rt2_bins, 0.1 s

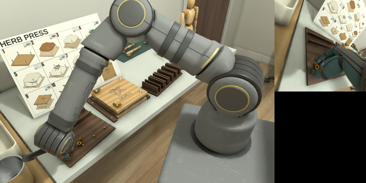R 479 117 19, 0 0 -100, 53 -85 0, 22, tips 13 22 104, 18 56 105, 3 57 105. Base. Camera 112 434 586, 30 -73 -61, -93 -36 -2

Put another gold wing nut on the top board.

0 128 128 128 128 128 128 216 128 129 128 128 127 128 128 127 128 128 128 128
